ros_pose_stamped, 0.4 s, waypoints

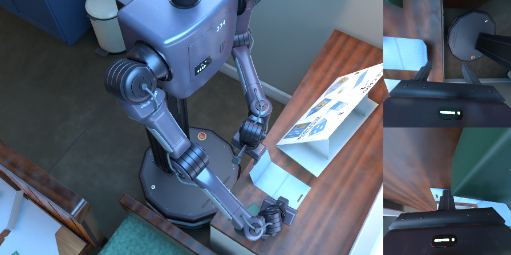R 493 -12 17, -3 64 -77, -98 -18 -12, 0. L 285 20 81, -4 3 -100, -100 -6 4, 76. Base. Camera 567 -520 1425, -33 33 -88, 75 66 -4
right_pose: {position: {x: 0.4926, y: -0.0123, z: 0.0167}, orientation: {x: -0.736, y: 0.584, z: 0.224, w: 0.257}}
right_gripper: {position: 0.0000}
left_pose: {position: {x: 0.2850, y: 0.0195, z: 0.0809}, orientation: {x: 0.728, y: -0.686, z: -0.024, w: 0.002}}
left_gripper: {position: 0.0759}
base: {forward: 0.0000, left: 0.0000, turn_left: 0.000}

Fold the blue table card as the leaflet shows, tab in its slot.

right_pose: {position: {x: 0.4912, y: -0.0127, z: 0.0091}, orientation: {x: -0.736, y: 0.588, z: 0.221, w: 0.252}}
left_pose: {position: {x: 0.3358, y: 0.0228, z: 0.1073}, orientation: {x: 0.733, y: -0.680, z: -0.023, w: 0.004}}
left_gripper: {position: 0.0760}
base: {forward: 0.0000, left: -0.0001, turn_left: 0.000}
